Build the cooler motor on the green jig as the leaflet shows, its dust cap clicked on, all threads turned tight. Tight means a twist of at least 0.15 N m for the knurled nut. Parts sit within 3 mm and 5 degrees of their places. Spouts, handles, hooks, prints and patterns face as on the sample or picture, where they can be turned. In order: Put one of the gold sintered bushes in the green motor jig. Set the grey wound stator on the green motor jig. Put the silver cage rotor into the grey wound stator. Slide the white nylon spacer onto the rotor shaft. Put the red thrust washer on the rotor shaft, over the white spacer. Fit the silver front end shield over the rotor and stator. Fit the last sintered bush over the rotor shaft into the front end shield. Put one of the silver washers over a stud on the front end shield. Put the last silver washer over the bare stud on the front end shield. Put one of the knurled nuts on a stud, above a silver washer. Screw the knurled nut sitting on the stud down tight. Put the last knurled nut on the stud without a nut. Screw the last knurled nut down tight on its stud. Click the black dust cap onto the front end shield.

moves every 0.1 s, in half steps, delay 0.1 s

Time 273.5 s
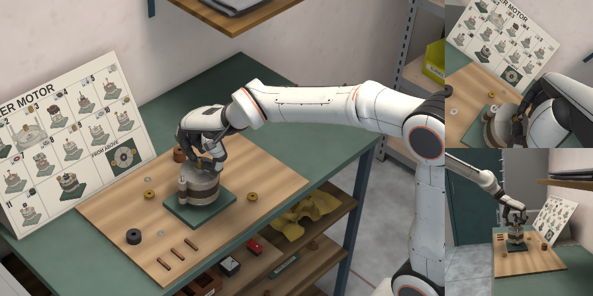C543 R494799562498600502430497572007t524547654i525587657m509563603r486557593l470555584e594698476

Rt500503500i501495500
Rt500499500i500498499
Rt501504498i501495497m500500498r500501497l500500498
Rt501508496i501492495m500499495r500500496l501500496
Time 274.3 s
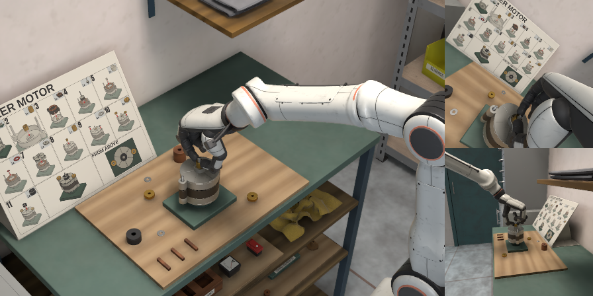C543 R494799562498600502430497572000t524550654i526581656m509561600r486557589l470556580e595698476

R500498500500490500500i502491496m500500496r500501496l500501497
R501498498500482500500m500500496r500501496l500501497
R503498500500480500500
R503500500500480500500m500501496r500501497l500501497
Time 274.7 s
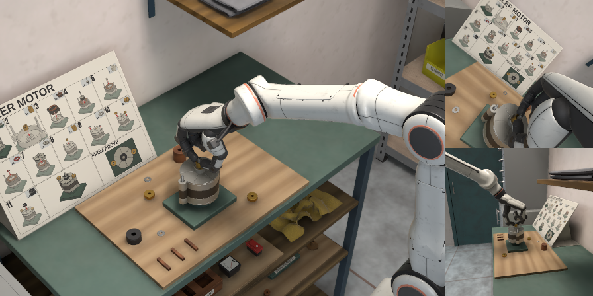C543 R494799562498600502425497566000t524550654i526581656m509561594r486558584l470558576e595698477

R503500500499478502500
R502500501497478500500m500502498r499502498l500501498
R500500500500478500500
R500500500500480500500
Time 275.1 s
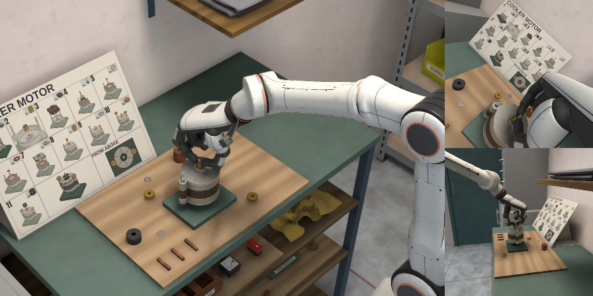C543 R494799562498600502415497553000t524551654i526581656m509563590r486559581l469559573e594698478

R501500498499478502500m500501499r500501499
R501502498499478502500
R501502498500478500500
R501502498498478499500
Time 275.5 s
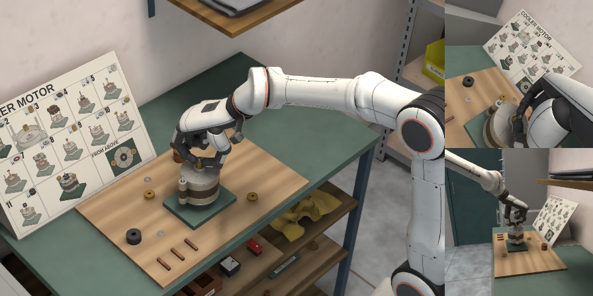C543 R494799562497600502408497538001t524551654i526581656m509564589r486561580l469559572e593699481

R503502500497480500500
R503502500499480502500
R501502498500488500500
hold
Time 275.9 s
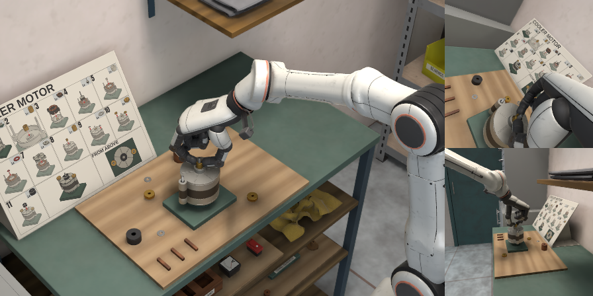C543 R494799562497600501403496523001t524551654i526581656m509564589r486561580l469559572e591700484

hold
R503498500t502507497i501493497
R503496500t500502499i500498499
R503492500t500499500i500501500
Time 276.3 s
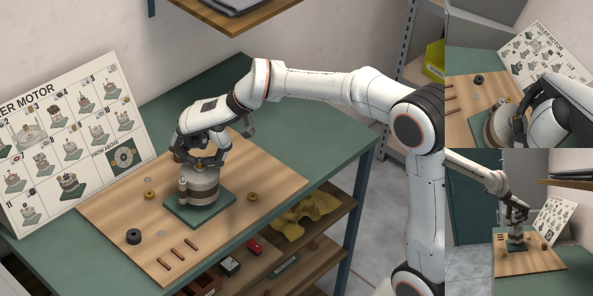C543 R494799562497600501402497522001t525551654i526581656m509564589r486561580l469559572e591700484

R501490498t500499500i500501500
R501492498t500498500i500502500
Rt500498499i500502499
Rt500497500i500504500m500499503r500499502l500499502
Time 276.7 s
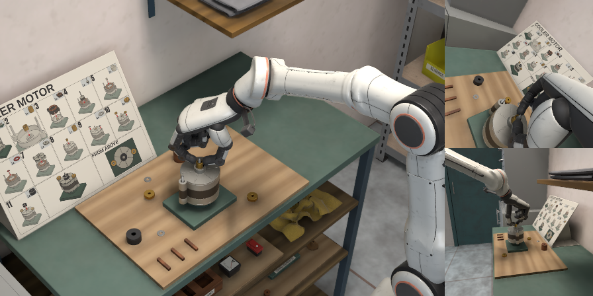C543 R494798562497600501402497522003t524549654i526583657m509564589r486561580l469559572e591700484

R503498500i499503500m500499508r500498506
Rt500504501i499497501m499498516r500497514l501497512
R501500498t500506500i500495500
R501504498t500506500i501495500
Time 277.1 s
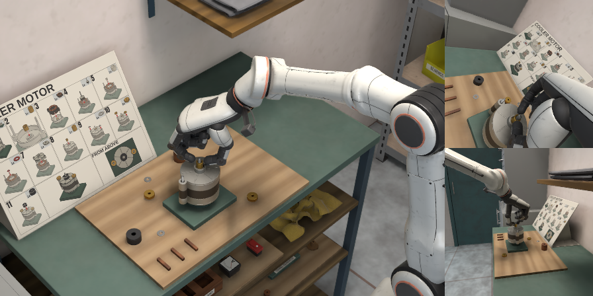C543 R494797562497600501402497522006t524547654i525586657m509562598r486558587l469557577e591700484

Rt500499500i501494499
Rt500500499i500497498
Rt500502499i500496498m500500497r500500497l501500498
Rt501504498m500500496r500500496l501500497
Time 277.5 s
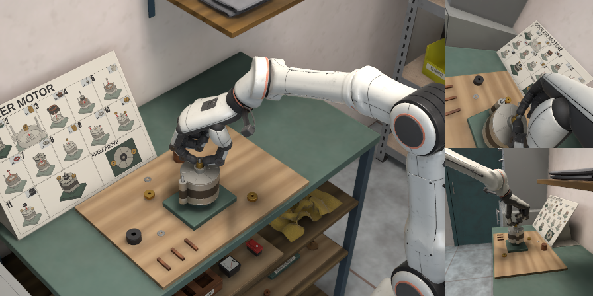C543 R494798562497600501402497522001t524550654i526582657m508562605r486557594l469556584e591700484

Rt501504499m500500496r500500496l501500496
Rm500500497r500501496l500501497
Rm500500497
R500500500
